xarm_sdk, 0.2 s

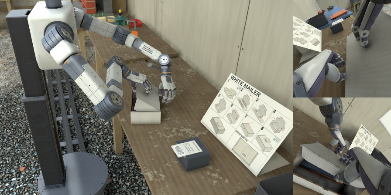R 452 -87 129, 21 -2 -98, 96 -17 21, 47, tips 14 10 124, 21 71 125, 4 74 125, -13 70 122, -28 69 109. L 564 -71 55, -26 -7 -96, -22 98 -2, 26, tips 15 -26 125, 21 -67 126, 4 -67 125, -12 -68 121, -27 -70 109. Base. Camera 227 -1377 883, 16 84 -52, 98 -18 1
right.set_servo_cartesian([451.7, -86.8, 129.3, 167.6, -1.2, 80.3])
right.set_gripper_position(416)
right.move_thumb(14.4, 10.2, 124.5)
right.move_index(21.2, 70.7, 125.4)
right.move_middle(4.0, 73.8, 125.0)
right.move_ring(-12.8, 70.4, 121.5)
right.move_little(-27.8, 69.0, 109.2)
left.set_servo_cartesian([564.2, -71.2, 55.0, -179.1, -15.5, -167.4])
left.set_gripper_position(228)
left.move_thumb(15.1, -26.3, 124.5)
left.move_index(20.6, -67.3, 125.8)
left.move_middle(3.5, -66.8, 125.4)
left.move_ring(-12.5, -68.0, 121.5)
left.move_little(-27.0, -69.8, 109.1)
base.move(0.0, 0.0, 0.0)

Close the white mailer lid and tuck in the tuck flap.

right.set_servo_cartesian([452.0, -86.9, 124.4, 166.6, -0.8, 80.4])
right.set_gripper_position(286)
right.move_thumb(15.4, 13.5, 124.5)
right.move_index(21.3, 68.8, 125.3)
right.move_middle(4.0, 73.9, 124.9)
right.move_ring(-12.7, 70.3, 121.3)
right.move_little(-27.8, 68.9, 109.2)
left.set_servo_cartesian([564.4, -71.0, 54.5, -179.1, -15.6, -167.4])
left.set_gripper_position(241)
left.move_thumb(16.4, -24.5, 125.0)
left.move_index(20.6, -67.2, 125.9)
left.move_middle(3.5, -66.9, 125.4)
left.move_little(-27.1, -70.0, 109.1)
